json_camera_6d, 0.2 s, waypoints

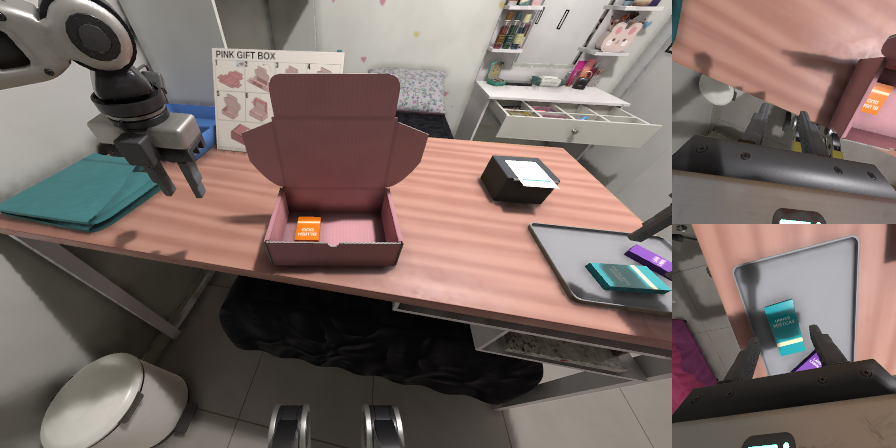R 534 48 369, -9 69 72, 14 -71 69, 69. L -260 -61 382, -8 63 77, 100 6 6, 40. Base. Head 0 46. Camera 384, 0 -70 -72
{"right": {"position": [0.534, 0.048, 0.369], "rotation": [-0.985, -0.167, 0.034, 0.144, -0.708, 0.692], "gripper": 0.069}, "left": {"position": [-0.260, -0.061, 0.382], "rotation": [0.009, -0.773, 0.634, 0.996, 0.060, 0.059], "gripper": 0.040}, "base": [0.000, 0.000, 0.000], "head": [-0.001, 0.799]}

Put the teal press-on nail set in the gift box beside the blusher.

{"right": {"position": [0.545, 0.059, 0.378], "rotation": [-0.993, -0.120, 0.000, 0.086, -0.713, 0.695], "gripper": 0.069}, "left": {"position": [-0.260, -0.061, 0.382], "rotation": [0.009, -0.773, 0.634, 0.996, 0.061, 0.059], "gripper": 0.040}, "base": [0.000, 0.000, 0.000], "head": [-0.001, 0.799]}
